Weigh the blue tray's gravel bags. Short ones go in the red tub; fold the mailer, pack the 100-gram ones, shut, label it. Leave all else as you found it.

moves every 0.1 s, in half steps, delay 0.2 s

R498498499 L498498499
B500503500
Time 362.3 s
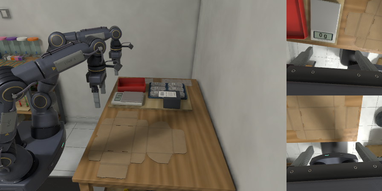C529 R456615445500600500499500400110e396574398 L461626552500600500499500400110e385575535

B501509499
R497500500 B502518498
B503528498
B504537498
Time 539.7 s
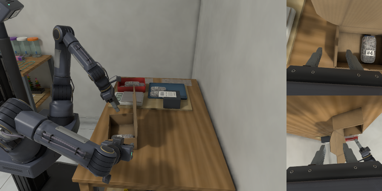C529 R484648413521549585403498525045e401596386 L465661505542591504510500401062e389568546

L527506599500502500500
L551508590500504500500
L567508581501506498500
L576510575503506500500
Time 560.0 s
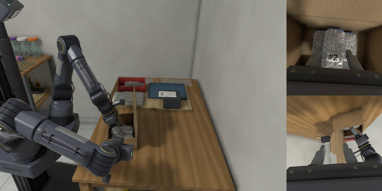C529 R484648413521549585403498525045e401596386 L472680474542591505510500401062e407573511

hold
R513498525500494500500 L499460502
R527496548501486498500 L499422502497498500500
R532496557501484498500 L498412509493494502500
R530498556501484498500 L497424519489490506500
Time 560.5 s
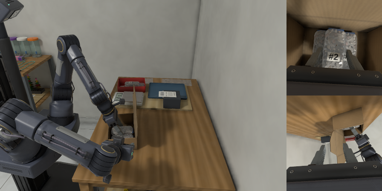C529 R485648414519549585403498523045e402597387 L472677474542591505510501401062e406573513

R532498555501484498500 L495452530484484512500
R530498556503484497497 L493478539478478516497
R516496554501486498500 L493492544477476514500
R499496552501488498496 L491494543474476514500
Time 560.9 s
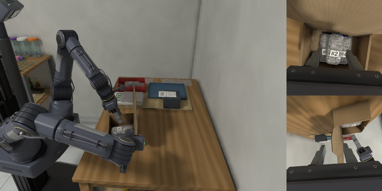C529 R493648426509548587401499511045e413603392 L472662477537593500518493402062e401569526

R490496550500488500500 L491496543474476514500
R492500552500488500494 L491496543475474516500
R495500549500490500500 L493496542475474516500
R493498544500492500491 L493496542475476516500
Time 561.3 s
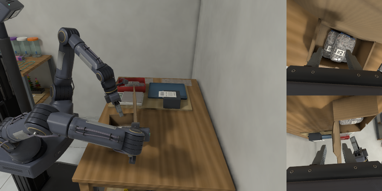C529 R494648438500547588400500501041e418606397 L470660486528595488537478410059e399569537

R493498542500492500500 L493494542475476516500
R491498543500492500490 L496494541475476516497
R493498542500492500500 L497494540477478514500
R494498540500494500484 L500492540474476514500
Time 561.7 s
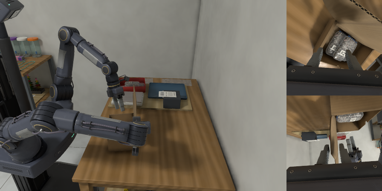C529 R494648448494547588400499494026e420606401 L469660495520595475556468424059e397569546

R494500524500496500500 L501490538474476514500
L502490540475476516500
R497498500 L507490538475476516500
L511488539475476516500
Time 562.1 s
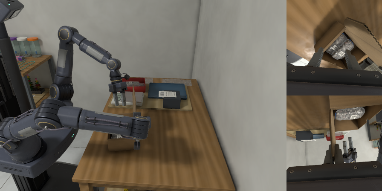C529 R493648455490547588401499489002e421606404 L469658504515591460572463441056e394570551

L512486537475476516500
L511486539475476516497
L512486537477476514500
L515488534477476514500
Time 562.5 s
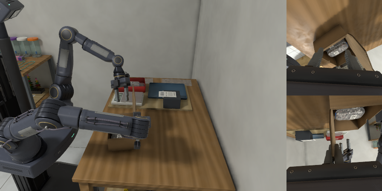C529 R493648455490547588401499489002e421606404 L472656512513584447585463463056e395571553

L520486531474474514500
L523488525474476514500
L527488521475476516500
L534488516475476516500
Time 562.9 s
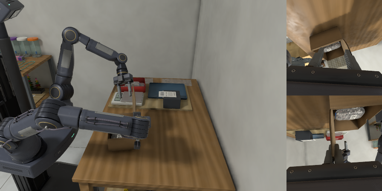C529 R493648455490547588401499489002e421606404 L476653520515574435594469486053e398572554

L539486510474476514500
L543486506474476514500
L544488504475476516497
L544488504477476514500
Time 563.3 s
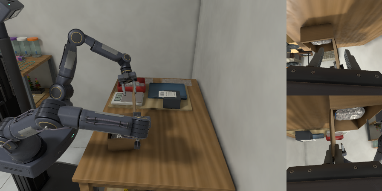C529 R493648455490547588401499489002e421606404 L483651524519563425598479508053e405574554

L547488504474474514500
L544488501475476513500
L526492480486486507500
L507496458496496502500
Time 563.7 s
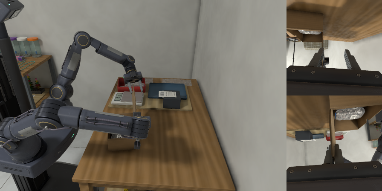C529 R493648455490547588401499489002e421606404 L493648525527551418596494529052e413577554

L499498446
L498498451
L497498468
L498498487
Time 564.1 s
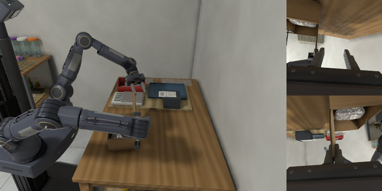C529 R493648455490547588401499489002e421606404 L497648518530547417594500534050e414578552

R499498502
hold
L493498496500502500500
L470498489500514500500
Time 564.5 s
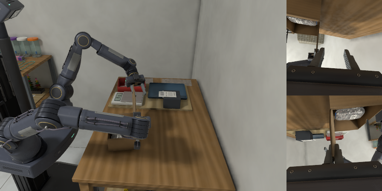C529 R493648455490547588401499489002e421606404 L497648514530547417594500534050e414577552

L448498478500526500500
L445500465500530500500
L452500452500530500500
L465500440500520500500
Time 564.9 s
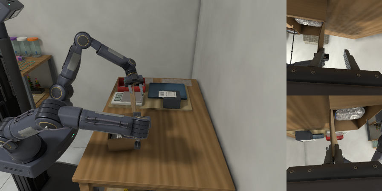C529 R493648455489547588401499488002e421606404 L492647512522547415597500525050e413577552

L480500437500508500488
L491500441
L498498448500500500473
L506498460500500500500
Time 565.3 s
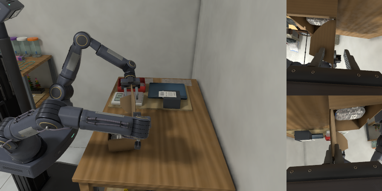C529 R493648455489547588401499488002e422606404 L485648501510547412599500511050e413577550

L511498472500500500470
L514498481
L510498482
L506498490498500499489
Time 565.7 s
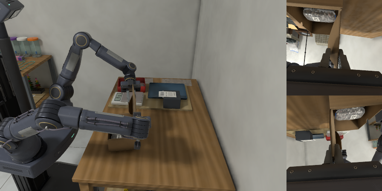C529 R493648455490547588401499489002e421606404 L486648493510547412599500511012e415577548

hold
hold
hold
hold
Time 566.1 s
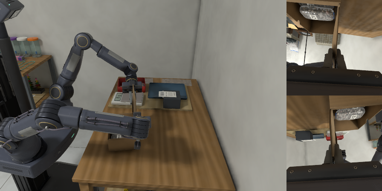C529 R493648455490547588401499489002e421606404 L488648491509547412599500510008e416577547

hold
R496498502501500498518
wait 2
R497498503500500500500
hold
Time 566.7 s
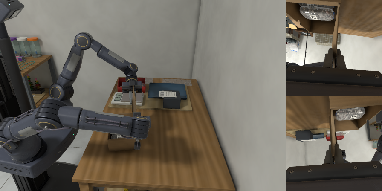C529 R493648455490547588401500489002e421606404 L488648491509547412600500510007e416577547

L500498500
R500500479500504500500
R504500447500508500500
R507498426500512500506
